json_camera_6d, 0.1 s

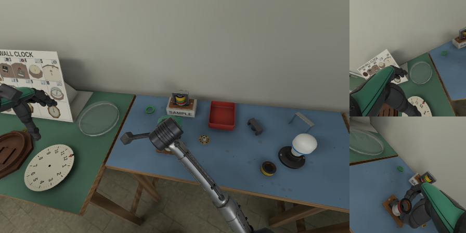R -23 77 633, 11 60 79, -9 -79 61, 36, tips 15 21 124, 24 73 125, 6 72 125, -10 42 56, -22 41 51. L -365 5 506, 10 61 79, 8 78 -62, 96, tips 15 12 123, 21 -106 124, 4 -106 125, -13 -107 122, -28 -104 102. Base. Camera 617, -10 -60 -79
{"right": {"position": [-0.023, 0.077, 0.633], "rotation": [-0.991, 0.132, 0.032, -0.085, -0.787, 0.611], "gripper": 0.036, "thumb": [0.015, 0.021, 0.124], "index": [0.024, 0.073, 0.125], "middle": [0.006, 0.072, 0.125], "ring": [-0.010, 0.042, 0.056], "little": [-0.022, 0.041, 0.051]}, "left": {"position": [-0.365, 0.005, 0.506], "rotation": [0.991, -0.126, -0.031, 0.080, 0.783, -0.617], "gripper": 0.096, "thumb": [0.015, 0.012, 0.123], "index": [0.021, -0.106, 0.124], "middle": [0.004, -0.106, 0.125], "ring": [-0.013, -0.107, 0.122], "little": [-0.028, -0.104, 0.102]}, "base": [0.000, 0.000, 0.000]}

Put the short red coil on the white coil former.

{"right": {"position": [-0.023, 0.079, 0.635], "rotation": [-0.991, 0.132, 0.032, -0.085, -0.787, 0.611], "gripper": 0.022, "thumb": [0.016, 0.030, 0.122], "index": [0.023, 0.068, 0.124], "middle": [0.006, 0.067, 0.123], "ring": [-0.011, 0.042, 0.056], "little": [-0.021, 0.040, 0.052]}, "left": {"position": [-0.365, 0.005, 0.506], "rotation": [0.992, -0.126, -0.031, 0.080, 0.783, -0.617], "gripper": 0.096, "thumb": [0.015, 0.012, 0.123], "index": [0.021, -0.106, 0.124], "middle": [0.004, -0.106, 0.125], "ring": [-0.013, -0.107, 0.122], "little": [-0.028, -0.104, 0.102]}, "base": [0.000, 0.000, 0.000]}
